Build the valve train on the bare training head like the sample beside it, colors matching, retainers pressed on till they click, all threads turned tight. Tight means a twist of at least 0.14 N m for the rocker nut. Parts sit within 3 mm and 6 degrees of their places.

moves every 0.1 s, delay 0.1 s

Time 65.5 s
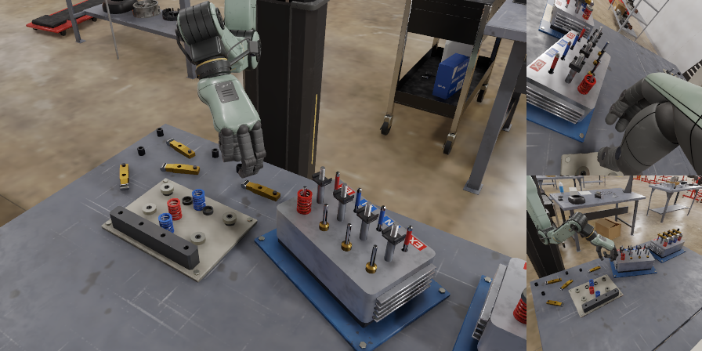C538 R487638433502600496541496409036t520529649i531583650m508584650r487549579e483623535

R462525520500503501500
R465528519501503501500
R471531516501503500500
R478533512500503500500
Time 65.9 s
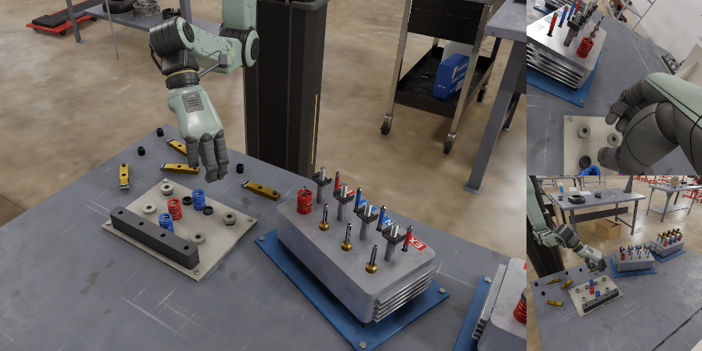C538 R470649442502600496537496407036t520529649i531583650m508584650r487549579e482625545

R487528507
R494520503
R498511501
hold
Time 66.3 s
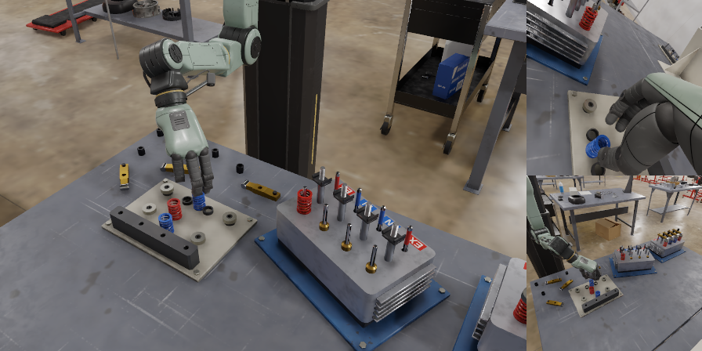C538 R463661446502600496535495406036t520529649i531583650m508584650r487549579e483626550

hold
hold
R500507500501500501500
R500514499
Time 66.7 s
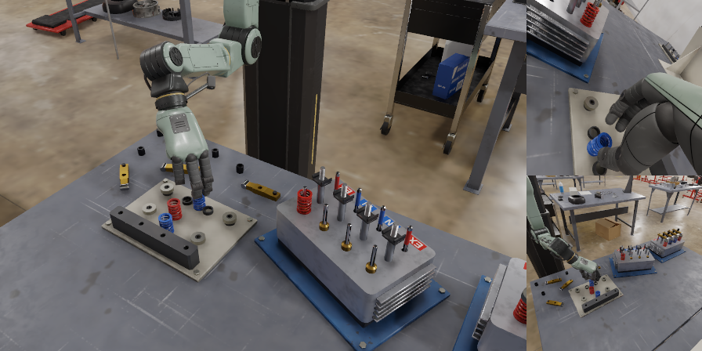C538 R463662446502600496535496406036t520529649i531583650m508584650r487549579e483626550

R500514499
R500512500
R500507500
hold
